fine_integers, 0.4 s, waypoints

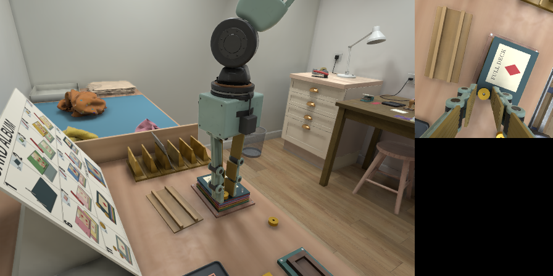R 642 -579 865, 0 -1 -100, -98 -21 0, 31. Base. Camera 927 -168 1218, -45 -80 -40, -88 48 3
64187,-57867,86493,24438,-19655,61,3068,0,0,0

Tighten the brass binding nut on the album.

64232,-57883,86455,24411,-19689,67,1754,0,-34,-1
